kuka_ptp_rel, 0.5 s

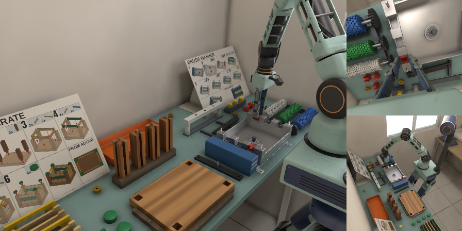R joints 24 36 -18 110 18 37 -53, 394 -287 91, 0 0 -100, 0 100 0, 31. Torso joints 385. Base. Camera -110 820 654, 61 -66 -45, -73 -68 0

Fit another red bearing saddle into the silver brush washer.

PTP_REL {A1 0.10, A2 -0.44, A3 -4.26, A4 -9.00, A5 -0.43, A6 10.13, A7 1.50}
GRIP(33.5)
